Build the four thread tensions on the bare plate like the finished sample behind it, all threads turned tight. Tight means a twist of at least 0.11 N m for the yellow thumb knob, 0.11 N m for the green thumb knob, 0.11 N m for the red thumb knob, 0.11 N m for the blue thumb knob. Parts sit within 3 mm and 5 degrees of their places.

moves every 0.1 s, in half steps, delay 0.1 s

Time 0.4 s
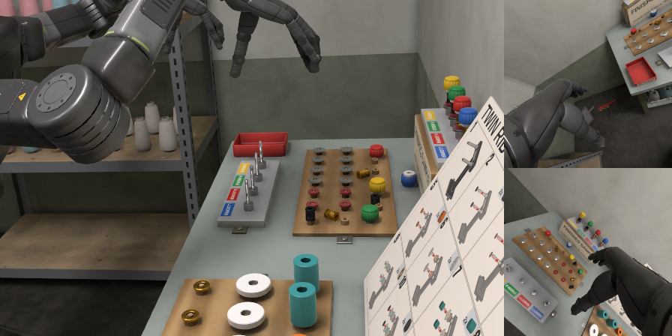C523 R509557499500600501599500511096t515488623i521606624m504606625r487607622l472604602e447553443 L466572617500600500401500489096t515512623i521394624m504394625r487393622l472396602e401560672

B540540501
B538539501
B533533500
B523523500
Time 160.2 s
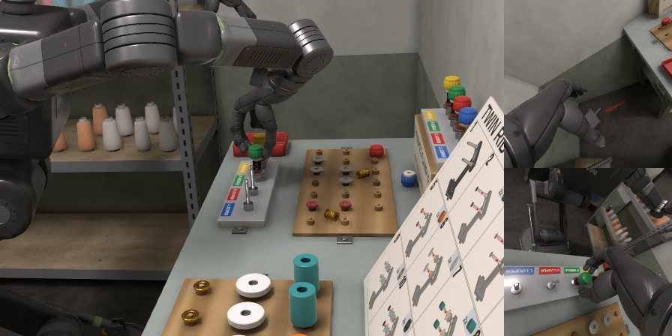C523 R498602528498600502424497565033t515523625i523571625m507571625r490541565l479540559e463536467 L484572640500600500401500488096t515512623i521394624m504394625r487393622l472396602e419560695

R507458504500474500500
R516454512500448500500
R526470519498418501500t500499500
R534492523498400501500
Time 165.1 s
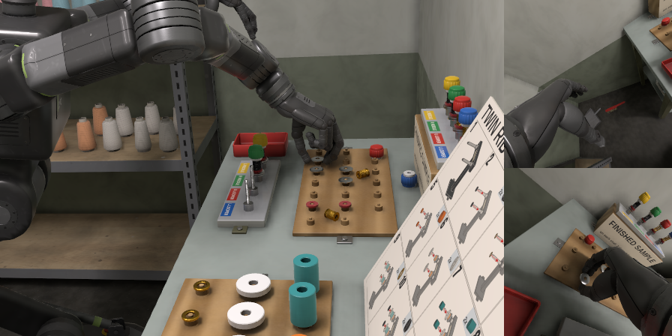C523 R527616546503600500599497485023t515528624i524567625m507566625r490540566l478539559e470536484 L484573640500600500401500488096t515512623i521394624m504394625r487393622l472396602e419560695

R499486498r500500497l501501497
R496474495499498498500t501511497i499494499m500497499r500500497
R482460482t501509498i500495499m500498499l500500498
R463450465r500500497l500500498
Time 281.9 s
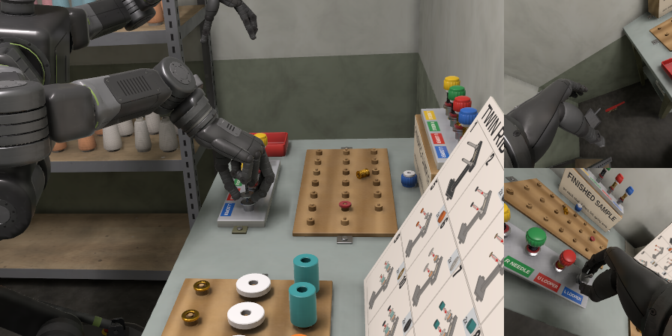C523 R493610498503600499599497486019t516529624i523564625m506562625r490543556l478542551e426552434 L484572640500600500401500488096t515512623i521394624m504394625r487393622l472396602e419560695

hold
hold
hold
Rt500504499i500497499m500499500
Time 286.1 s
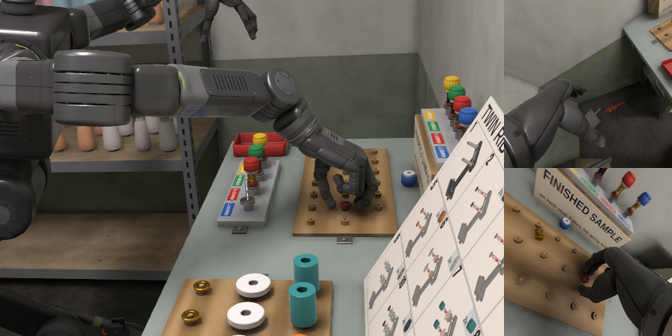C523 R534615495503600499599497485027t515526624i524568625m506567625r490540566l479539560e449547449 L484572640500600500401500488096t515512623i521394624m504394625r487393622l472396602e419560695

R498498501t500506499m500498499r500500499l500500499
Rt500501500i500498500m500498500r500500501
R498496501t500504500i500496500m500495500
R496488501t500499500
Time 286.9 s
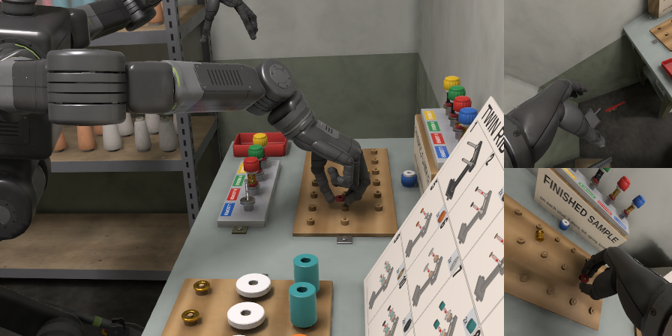C523 R531612495503600499599497485015t515532625i524563625m506562625r490540565l478539559e448546448 L484573640500600500401500488096t515512623i521394624m504394625r487393622l472396602e419560695

R402450508i499493498r500500497e439494462
R393448511500498500500t501512496i499491497m500493497r500500497l501501498e437496462
R391450511r500500497l501501498
R395458510m500494498r500500497l500501498
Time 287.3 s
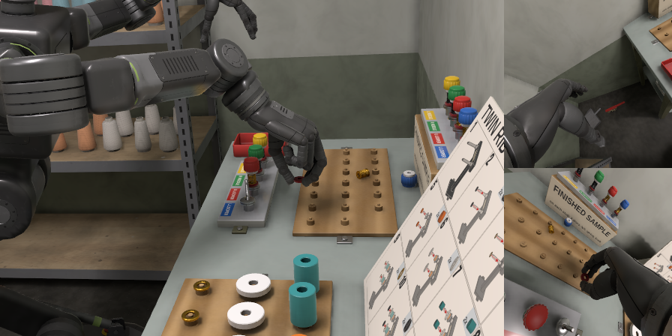C523 R512602497504600499599496486013t515534624i524563625m506561625r490540562l479540556e437546440 L484572640500600500401500488096t515512623i521394624m504394625r487393622l472396602e419560695

R402468508
R423488506i498492498r500501497l500500498
R445506506
R470514505r500501498l500501498
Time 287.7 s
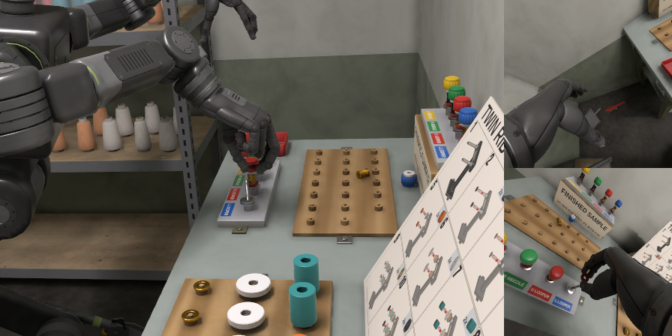C523 R495598498504600499599496486013t515534624i524562625m506560625r490540559l479540553e427549435 L484572640500600500401500488096t515512623i521394624m504394625r487393622l472396602e419560695

R488512501
Rr499501498l500501499
R498502501
hold
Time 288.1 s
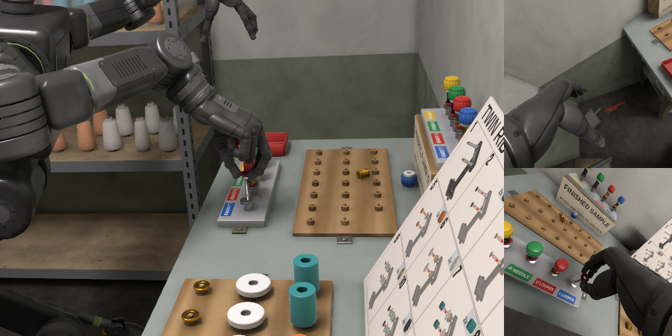C523 R493600498503600499599496486013t515534624i524562625m506560625r490541557l478541552e425550434 L484572640500600500401500488096t515512623i521394624m504394625r487393622l472396602e419560695

Rr500502499l500501499
hold
R498500501496500495500
R496504499489502484500
R494506500486502481500
R494508502490500486500
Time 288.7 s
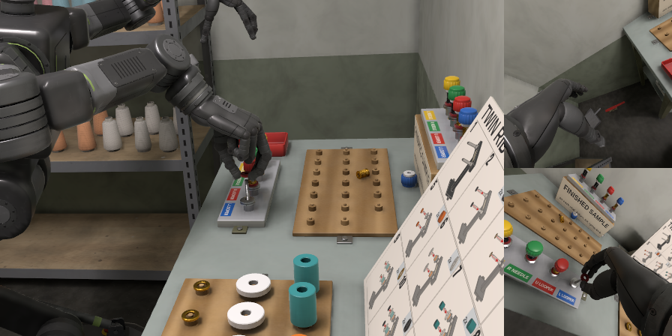C523 R493600498507600497599492486013t515534624i524562625m506560625r490543556l478542551e426550434 L484572640500600500401500488096t515512623i521394624m504394625r487393622l472396602e419560695

R496512501496500493500
R498522501
R498530499
R498536501
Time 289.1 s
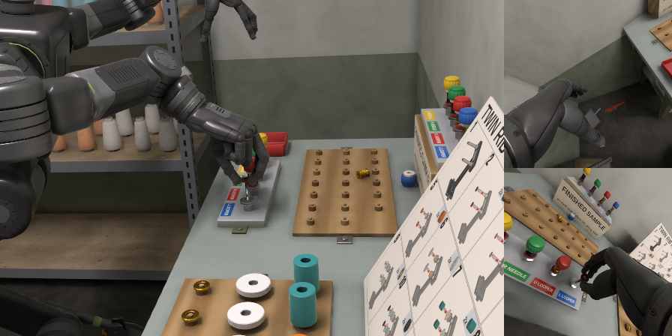C523 R493603498514599492598485486013t515534624i524562625m506560625r490543556l478542551e427551434 L484572640500600500401500488096t515512623i521394624m504394625r487393622l472396602e419560695

R498530501
R498518501
R498508501
hold
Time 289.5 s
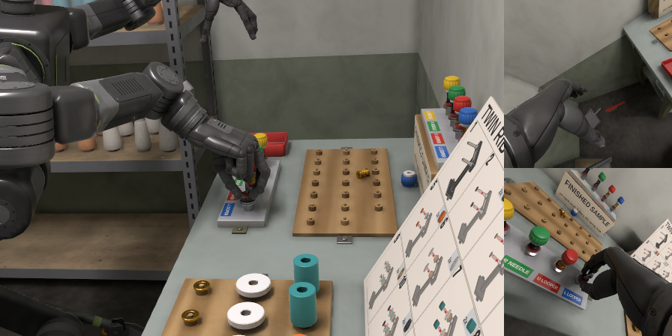C523 R493609498514599492598485486013t515534624i524562625m506560625r490543556l478542551e427553435 L484572640500600500401500488096t515512623i521394624m504394625r487393622l472396602e419560695

hold
Rt502510497m500495498
Rt502508498i498493498m500496498
hold
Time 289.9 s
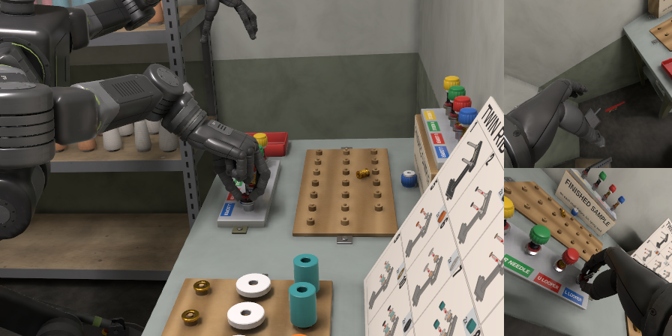C523 R493610498514599492598485486013t515534624i524562625m506561625r490543556l478542551e428553435 L484572640500600500401500488096t515512623i521394624m504394625r487393622l472396602e419560695

Rt501508498
Rt500505499i500496499m500498500
Rt500501500i500499500m500499500
R498498501500502500500t500499500i500501500m500501500
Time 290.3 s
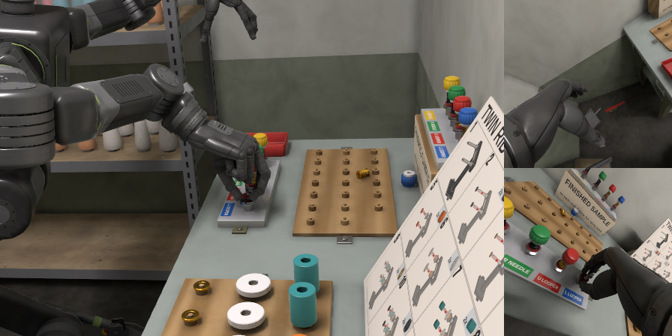C523 R493610498514599492598485486014t516533624i524563625m506560625r490543556l478542551e428553435 L484572640500600500401500488096t515512623i521394624m504394625r487393622l472396602e419560695

Ri500502500m500501500
Rt500498500i500502500m500502500
Rt500498500i500503500m500503500
R498494499t501496500i500503500m500504500
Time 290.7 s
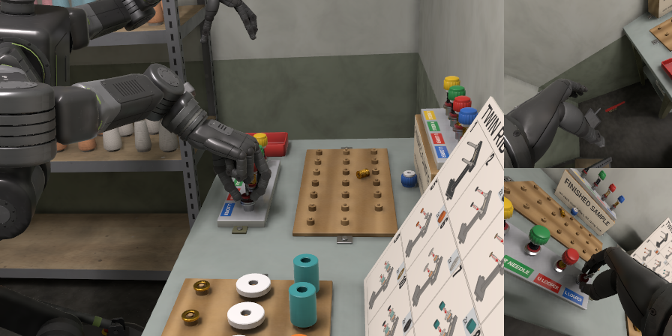C523 R493610498513599492598485485018t515531624i524565626m506562625r490543556l478542551e428552435 L484572640500600500401500488096t515512623i521394624m504394625r487393622l472396602e419560695

R498486499500498500500t500497500m500504500r500499502l500499501e498494499
R498478499r500498504l500499503e495492497
R498472501t499499500r500496505l501497504e491492498
R498472501r500498506l501498505e496494499
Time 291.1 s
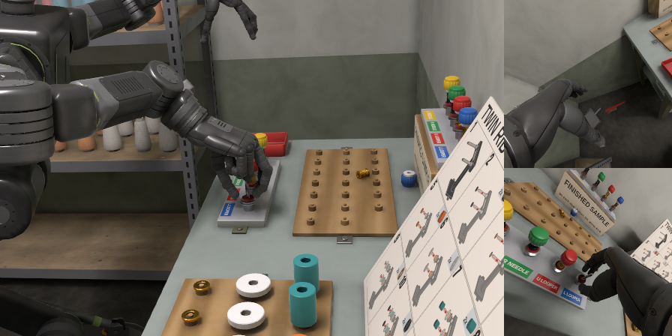C523 R493608498513599492598486486025t516528624i524567626m506567625r490542557l478541552e427552435 L484572640500600500401500488096t515512623i521394624m504394625r487393622l472396602e419560695

R498480501t500499500r500500504l500499502e498496501
R498490501t500499500r500500503l500500502e500496500
R498496501r500500502l500500502
Rr500500502
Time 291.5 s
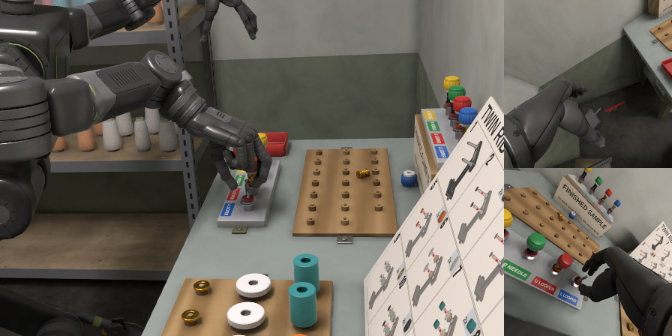C523 R493604498513599492598486486025t515527624i524568626m506567625r490540563l478539556e427551435 L484572640500600500401500488096t515512623i521394624m504394625r487393622l472396602e419560695

Rr500500502
Rr500500502l501500502
hold
Rt500497501i500504501m500498499
Rt500487502i498515502m499487489
Rt500474501i496528501m499478472
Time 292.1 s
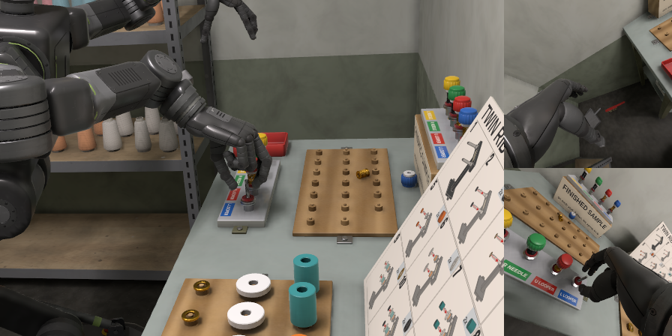C523 R493604498513599492598486486026t515526625i524568626m506567625r490540566l479539559e427551435 L484572640500600500401500488096t515512623i521394624m504394625r487393622l472396602e419560695

Rt500467498i492532497m500478460
Rt500473497i493524496m501491464
Rt500484497m501498480
Rm500499491
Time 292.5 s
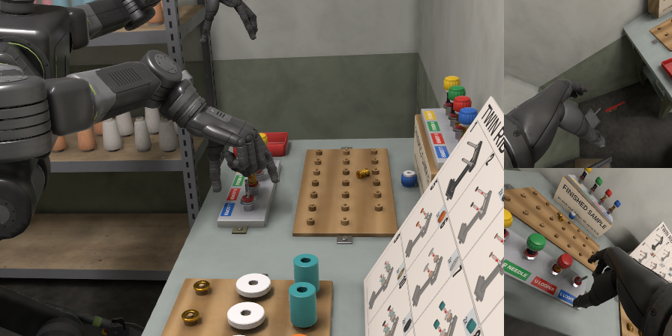C523 R493604498513599492598486486063t515494625i517602625m506543586r490540566l479539559e427551435 L484572640500600500401500488096t515512623i521394624m504394625r487393622l472396602e419560695

Rm500500495
R498496501t500501501i499498501m500500496
R498486501t500507501i499493502
R498472501t500511501i500488502
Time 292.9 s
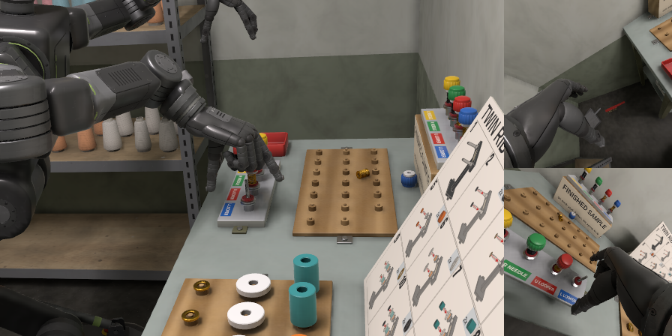C523 R493604498513599492598486486072t515488623i515606624m506544575r490540566l479539559e427551435 L484572640500600500401500488096t515512623i521394624m504394625r487393622l472396602e419560695

R500444500t500513501i500488501
R502420501500502500500t500511500i500493499
R532430516504512501500t500506499
R569464536509524502500t500503498i500495499e579440548
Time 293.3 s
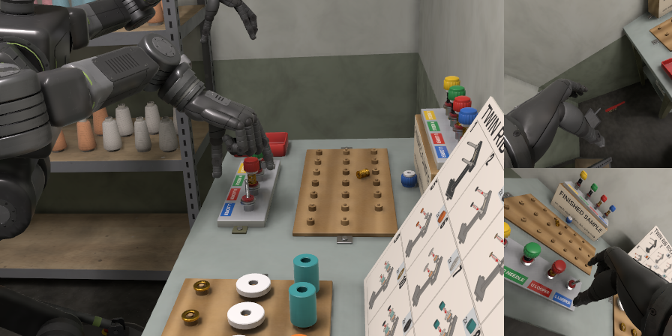C523 R493595498514599492598485485049t515503626i515590627m506543575r490540566l479539559e426549435 L484572640500600500401500488096t515512623i521394624m504394625r487393622l472396602e419560695

R599504552515536502500t500507500i500490500
R606524557519544501500t500512500i500488500
R604536555521552500500t500512500i500489500
R601538552522556498500t500510500i500488500
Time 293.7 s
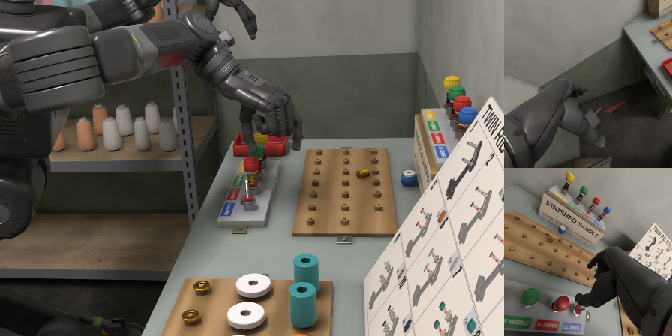C523 R509593507511599498593489464038t515510625i515581626m506543575r490540566l479539559e444539446 L484573640500600500401500488096t515512623i521394624m504394625r487393622l472396602e419560695

R601540552524556495500t500509500i500488500
R601540552522554491500t500509500i500494500e584516601
R596542551521550492500t500509500i500495500e573518600
R589540547516544491500t500502499i500494499m500500499r500500499e560526593
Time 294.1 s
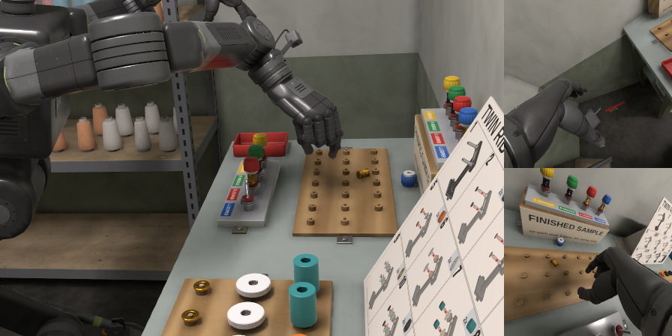C523 R529601518514599509573496432019t515522625i515568626m506543575r490540566l479539559e462540465 L484572640500600500401500488096t515512623i521394624m504394625r487393622l472396602e419560695

R571538537512532492500t500499500i500498500m500500499r500500499
R554534528508522493500t500500499i500498500m500501500r500500499
R532524516505512496500t501507499i501495499m500500499
R514516506501508498500t500503500i499500500m500500501r500500501
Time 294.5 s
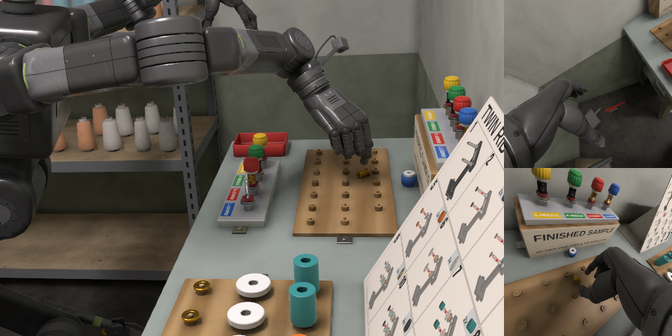C523 R544609526521597513555500416015t515524624i515565626m506543574r490540566l479539559e471545480 L484573640500600500401500488096t515512623i521394624m504394625r487393622l472396602e419560695

Rt500502500i500497499m500499500r500500501
R499502498i499503501m500500501
Ri500502500
hold
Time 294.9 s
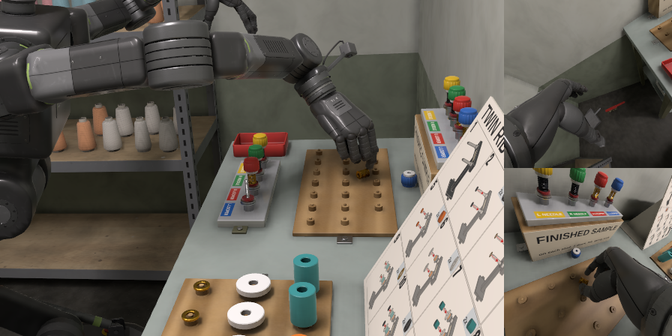C523 R547611527522597513552500415011t515528624i515564626m506543574r490540566l479539559e473547483 L484572640500600500401500488096t515512623i521394624m504394625r487393622l472396602e419560695

Rt500500501
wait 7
R499498496
hold
hold
hold
